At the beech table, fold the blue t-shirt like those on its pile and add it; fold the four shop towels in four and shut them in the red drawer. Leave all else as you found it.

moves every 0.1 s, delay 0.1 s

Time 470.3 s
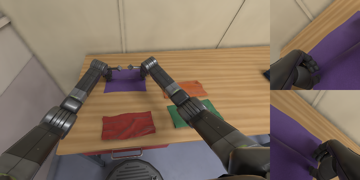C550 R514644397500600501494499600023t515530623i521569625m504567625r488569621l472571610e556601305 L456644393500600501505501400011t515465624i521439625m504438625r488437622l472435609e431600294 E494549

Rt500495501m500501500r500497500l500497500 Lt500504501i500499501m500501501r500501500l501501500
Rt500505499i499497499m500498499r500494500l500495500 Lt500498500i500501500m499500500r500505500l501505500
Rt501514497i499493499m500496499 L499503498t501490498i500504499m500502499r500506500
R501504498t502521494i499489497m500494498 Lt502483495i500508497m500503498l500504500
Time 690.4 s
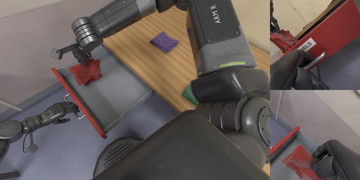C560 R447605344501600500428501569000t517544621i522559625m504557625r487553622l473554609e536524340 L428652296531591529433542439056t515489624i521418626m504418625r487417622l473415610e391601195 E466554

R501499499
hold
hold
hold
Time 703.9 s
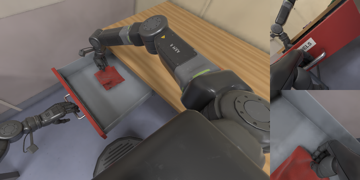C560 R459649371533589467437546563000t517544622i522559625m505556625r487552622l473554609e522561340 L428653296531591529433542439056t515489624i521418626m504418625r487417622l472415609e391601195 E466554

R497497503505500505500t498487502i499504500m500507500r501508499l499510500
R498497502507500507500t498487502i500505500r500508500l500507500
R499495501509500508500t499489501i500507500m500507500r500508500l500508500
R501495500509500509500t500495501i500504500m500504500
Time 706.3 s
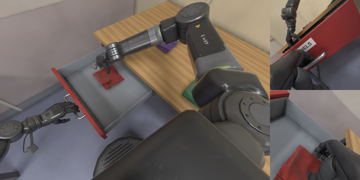C560 R463638363499600501430499571049t514515624i521579625m504579625r487580622l472582610e550552344 L428653296531591529433542439056t515489624i521418626m504418625r487417622l472415609e391601195 E466554

R505499486502501501500t500498500i500502500m500501500r500502500l500501500e506504499
R504499487502501501500t500493500i500507500m500507500r500507500l500507500e506505499
R504499487502501502500t500498500i500501500m500502500r500502500l500502500
R504501487t500493500i500506500m500507500r500506500l500506499
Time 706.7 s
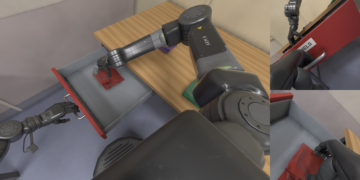C560 R465638358497600503431496572057t515511624i521583625m504583625r487583622l472585610e553554344 L427653296531591529433542439056t515489624i521418626m504418625r487417622l472415610e391601196 E466554

R503502488501500502500t500498500i500502500m500502500r500501500l500501500
R502510488502500502500t500493500i500507500m500507500r500507500l500505499
R501516490t500491500i500509500m500509500r500509500l500507497
R500517493501500501500
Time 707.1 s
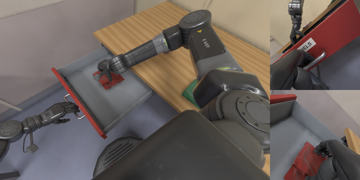C560 R466640354495600506432492573067t515506624i521588625m504588625r487588622l472590609e555557344 L428653296531591529433542439056t515489624i521418626m504418625r487417622l472415610e391601196 E466554

R500513498
R500509499
R500505500
hold
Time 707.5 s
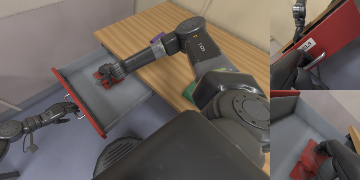C560 R466646352494600506432491572084t515497624i521596626m504596625r487596622l473595607e554562343 L428653296531591529433542439056t515489624i521418626m504418625r487417622l472415610e391601196 E466554

R501500500
hold
R501499499
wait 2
R500500500
R500501500
R500501499
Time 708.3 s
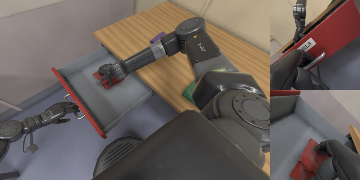C560 R466647352494600507432491573084t515497624i521596626m504596625r487596622l473595607e554562343 L427653296531591529433542439056t515489624i521418626m504418625r487417622l472415610e391601196 E466554

R501501499
R501501499
R500501500
R500501500
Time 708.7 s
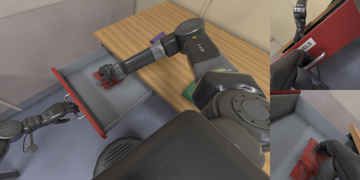C560 R466648352494600507432491572084t515497624i521596626m504596625r487596622l473595607e554563343 L428653296531591529433542439056t515489624i521418626m504418625r487417622l472415610e391601196 E466554

R500501499
R500501499
hold
R500500500
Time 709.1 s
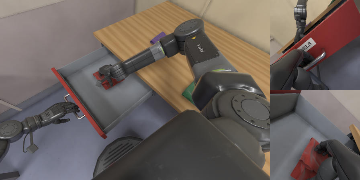C560 R466649352494600506432491572084t515497624i521596626m504596625r487596622l473595607e553564343 L428653296531591529433542439056t515489624i521418626m504418625r487417622l472415610e391601196 E466554

R501501500
hold
hold
Rt500502500i500498500m500498500r500498500l500501500
R501500499t500508501i500497500r500495500l500498501
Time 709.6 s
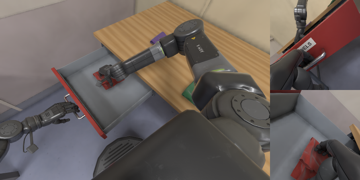C560 R466649352494600506432491572084t515497624i521596626m504596625r487596622l473595607e553564343 L427653296531591529433542439056t515489624i521418626m504418625r487417622l472415610e391601196 E466554

R502500498t500517501i500492501m500495500r500495500
R502500497t501526500i500488501m500493500r500495500l500497501
R503501497t501523499i500488501m500493500r500496500l500497501
Rt501518497i500489499m500492499r500494500l500495501
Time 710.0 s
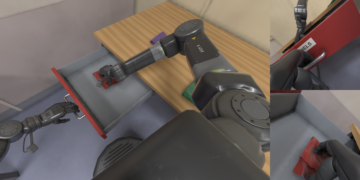C560 R466649352494600506432491572057t515516625i521586626m504590625r487590622l473592608e554564343 L427653296531591529433542439056t515489624i521418626m504418625r487417622l472415610e391601196 E466554

R503500498i500492498m500492499r500493500l499495501
R503500497t500499500i500497499m500495500r500495500
R503499497t499491501i500501500m500497501r500496500l500496500
R502499497t499482502i500508501m500502501r500501500l500501500
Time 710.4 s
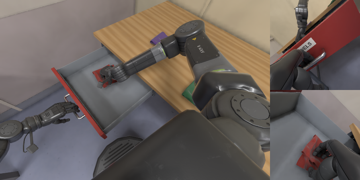C560 R467650351494600507432491572038t516527623i521577625m504582625r487583622l472586609e555564343 L428653296531591529433542439056t515489624i521418626m504418625r487417622l472415610e391601196 E466554

R502499497t499488501i500502500m500498500r500497500l500497500
R502500497t500488500i500503500m500501500r501500500l501500500
R503501497t500491500l500499500
Rm500501500r500501500l500501500
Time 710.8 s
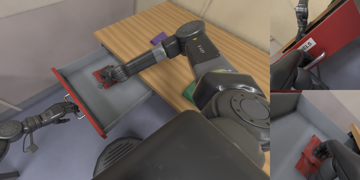C560 R468649350494600507432491573054t515513624i521581626m504582625r488582622l473584609e555564343 L427653296531591529433542439056t515489624i521418626m504418625r487417622l472415610e391601196 E466554

hold
Rt501497500 Ll500500499
hold
Rt501500500r500499500l500498500 Ll501501499
R501501499500500499500t501506500i500497500m500498500r500494500l500494500 Ll500501500
R501502499498500498500t501511500i500495500m500497500
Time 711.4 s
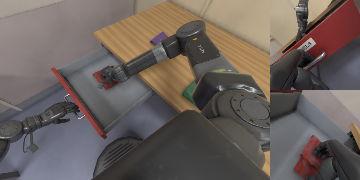C560 R468649350494600506432491573059t515509624i521582626m504583625r487583622l472585609e555564343 L427653296531591529433542439056t515489624i521418626m504418625r487417622l472415609e391601196 E466554

Rt501518498i500491499m500495499 Ll500501501
R501500499t501520497i500490498m500494499r500496500l500497500
R502500498500500500500i500491498m500493499r500495500l500495500
Rt500505500i500495500m500494500r500493500l500493500
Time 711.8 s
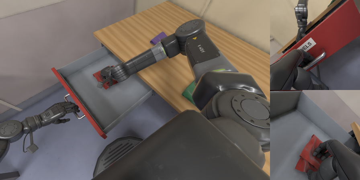C560 R468650350496600504432494573036t516525623i521574625m504578625r487576622l472579609e555564343 L428653296531591529433542439056t515489624i521418626m504418625r487417622l472415609e391601196 E466554

R502500497t500499501r500496500l500495500
R502500497t499493502i500503501m500500501r500501500l500501500
R502501497t499491502i500504501m500502501r500504500
R502502498t499490502i500505501l500504500
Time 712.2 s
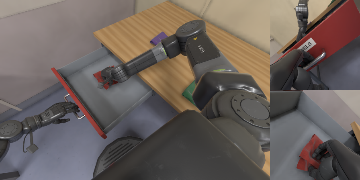C560 R469650349496600504432494573027t516529623i521570625m504572625r488571622l472573609e555564343 L427653296531591529433542439056t515489624i521418626m504418625r487417622l473415609e391601196 E466554

R502502497t500493501i500501500m500499500r500500499l501500500 Ll501500500
R503503497t500494501r500499500l500499500 Ll501500500
R503502497t500499501m500499500r500495500l500495500 Ll500501500
R504502497t501507499i500496499m500499499r500495500l500495500 Ll499500500
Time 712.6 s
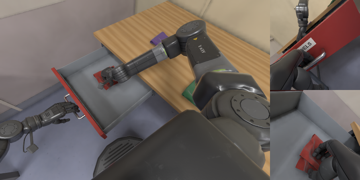C560 R469650349496600504432494573034t515524624i521573625m504573625r488573621l473575609e556564343 L427653296531591529433542439056t515489624i521418626m504418625r487417622l473415609e391601196 E466554

Rt501514497i500492499m500497499
Rt502518495i500490498m500495499r500497500l500498500
R501501499t501512497i500493499l500498500
Rt500503500i500497500m500497500r500497500l500497500
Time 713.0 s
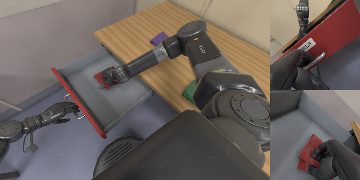C560 R470650348496600504432494573017t516536621i521566624m504570624r488568621l472570609e556564343 L427653296531591529433542439056t515489624i521418626m504418625r487417622l472415609e391601196 E466554

Rt499497502r500497500l500496500
Rt499494502i500501501r500497500
Rt499495502r500497500l500497500
Rt499495502m500499501
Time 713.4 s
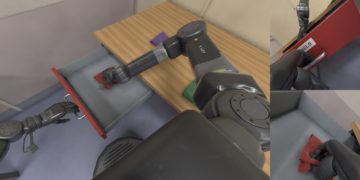C560 R470650348496600504432494573013t516538622i521564624m504568624r488565621l472566609e556565343 L427653296531591529433542439056t515489624i521418626m504418625r487417622l472415609e391601196 E466554

Rt500495502i500501501
Rr500499500l500499500
Rt500496501r500498500l500498500
Rm500499500
hold
R502502499501500501500t500495501i500501500m499500500r500501500l500501500
R502502498502500502500t500494501m500499500r500503500l500504500
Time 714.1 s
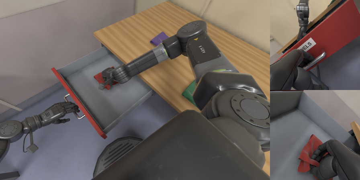C560 R470650348496600504432494573016t515534623i521565625m504567625r488561621l472563609e556564343 L427653296531591529433542439056t515489624i521418626m504418625r487417622l472415609e391601196 E466554

R503502498502500502500t500488501i500507500m500505500r500511500l500510500
R503502497503500502500t500492501i500502500m500501500r500505500l500505500
Rt499486501i500506500m500505500r500508500l500508500
R503503497t499489502i500501500m500501500r500502500l500502500
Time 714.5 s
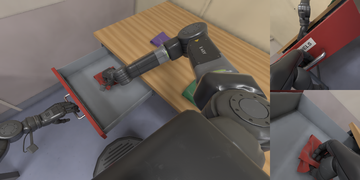C560 R470650348493599508432490572024t516530623i521569625m504569625r488569621l472570610e558566342 L427653296531591529433542439056t515489624i521418626m504418625r487417622l472415609e391601196 E466554

Rt499482502i500506500m500506500r500507500l500507500
R503503498t500483501i500505500
Rt500483501i500504500
Rt501486501
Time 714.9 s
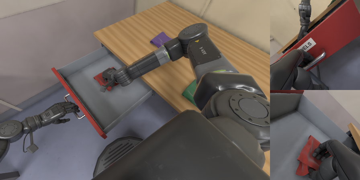C560 R470649347493599508432489572037t514522624i521574625m504574625r487575622l472577610e558566342 L427653296531591529433542439056t515489624i521418626m504418625r487417622l472415609e391601196 E466554

Rt501488501
Rt501491501 Ll501501500
hold
Rt501494500
Rt501495500
R502503498t501496500
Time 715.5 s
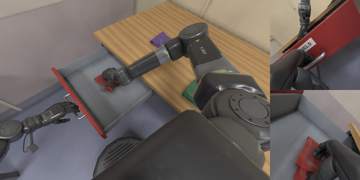C560 R470649347493599508432489572046t515514624i521575625m504575625r487576622l472578610e558566342 L427653296531591529433542439056t515489624i521418626m504418625r487417622l473415609e391601196 E466554

R503498498t501495500r500499500
R503492498t501506500i500497500m500498500r500494500l501495500
R502485498t501515498i500494499m500496499l501494500 Ll500501500
R501479499t500502500i500502500m500501500r500502500l500502500
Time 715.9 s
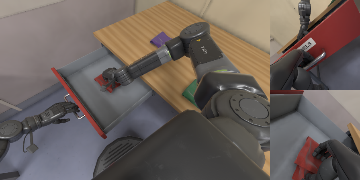C560 R471647346493599508432490572044t516515624i521574625m504574625r487573622l472575610e559565342 L428653296531591529433542439056t515489624i521418626m504418625r487417622l473415609e391601196 E466554

R500477500499500500500t499499500i500504500 Ll499500500
R499476502498500499500t499496501i500504501l500504500
R498476504498500498500e499481503
R497476507498500498500t500501500e497480503
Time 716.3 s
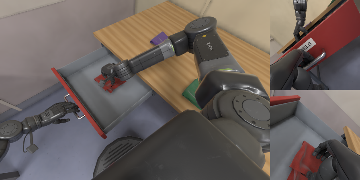C560 R471639347494600506432491573043t515517624i521576625m504576625r487576622l472578610e561561342 L427653296531591529433542439056t515489624i521418626m504418625r487417622l472415609e391601196 E466554

R495478510498500498500r500499500e496482502
R494478513498500498500t500501500i500499500m500499500e496482502
R493478515498500498500
R493480516497500498500t500501500l500499500
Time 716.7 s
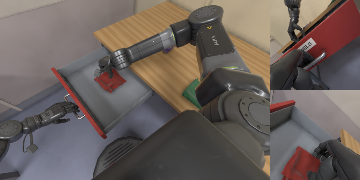C560 R469630351496600504432495573042t515518624i521575626m504575625r487576622l473578610e560553343 L428652296531591529433542439056t515489624i521418626m504418625r487417622l472415609e391600195 E466554

R492481517498500498500
R493485514498500498500 Ll501500500
R495490510
R497493507
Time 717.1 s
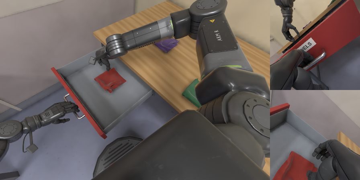C560 R466623357499600500432499573041t515519624i521575626m504575625r487575622l472577610e558547344 L428652296531591529433542439056t515489624i521418626m504418625r487417622l473415609e391600195 E466554

hold
hold
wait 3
R501500499
hold
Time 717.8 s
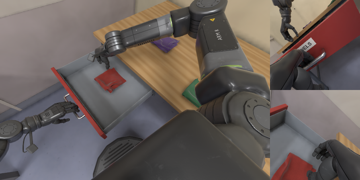C560 R466622359499600500432499573041t515519624i521575626m504575625r487575622l472577610e557546344 L428652296531591529433542439056t515489624i521418626m504418625r487417622l473415609e391600195 E466554

R501500499
hold
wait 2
R501501498
R502505496
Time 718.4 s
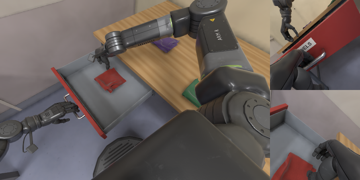C560 R466623359499600500432499573041t515519624i521575626m504575625r487575622l472577610e557547344 L428652296531591529433542439056t515489624i521418626m504418625r487417622l473415609e391600195 E466554

R504510494
R505515492
R505519491
R505521490e498510500
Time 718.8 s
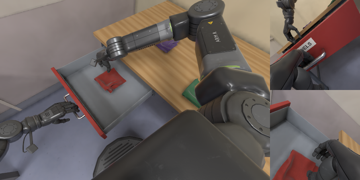C560 R467628356499600500432500573041t515519624i521575626m504575625r487575622l472577610e558549344 L428652296531591529433542439056t515489624i521418626m504418625r487417622l473415609e391600195 E466554

R505522491501501500500
R504522493
R504523494
R503522496
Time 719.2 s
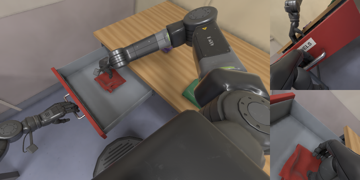C560 R469637353500600501432499574041t515519624i521575626m504575625r487575622l473577610e557554344 L428652296531591529433542439056t515489624i521418626m504418625r487417622l473415609e391601195 E466554

R502521497
R502519498
R502514498
R501509499
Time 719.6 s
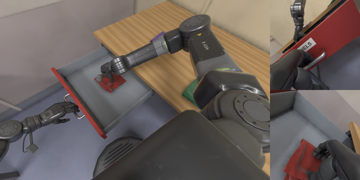C560 R470646352500600501432499574041t515519624i521575626m504575625r487575622l473577610e556560343 L428652296531591529433542439056t515489624i521418626m504418625r487417622l473415609e391601195 E466554

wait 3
R501499499
hold
hold
R500500500
R500501500
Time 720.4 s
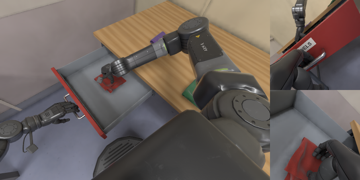C560 R470647352499600501432499574041t515519624i521575626m504575625r487575622l473577610e556562343 L428652296531591529433542439056t515489624i521418626m504418625r487417622l473415609e391601195 E466554

R500501499
R500501499
R501501499
R501501499
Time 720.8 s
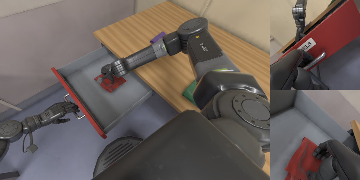C560 R470648352500600501432499574041t515519624i521575626m504575625r487575622l473577610e556562343 L428652296531591529433542439056t515489624i521418626m504418625r487417622l473415609e391601195 E466554

R501501499
R500501500
R500501500
R500501501
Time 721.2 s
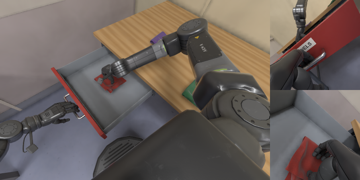C560 R470649352499600501432499574041t515519624i521575626m504575625r487575622l473577610e556563343 L428652296531591529433542439056t515489624i521418626m504418625r487417622l473415609e391601195 E466554

R501501504
R502502507
R503501509
R504501509t499501500 Ll499500500
